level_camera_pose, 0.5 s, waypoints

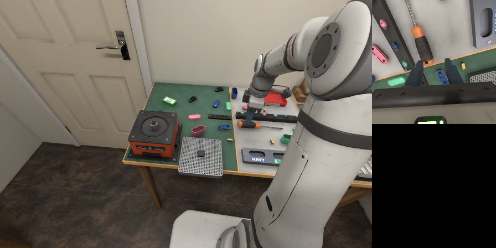R 258 493 486, 0 100 -1, -31 -1 -95, 42. Base. Head 8 48. Camera 580, 0 74 67, 100 0 0
R565623371500600499469499405042 B500500500 E500500

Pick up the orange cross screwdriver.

R569623375500600500482500402042
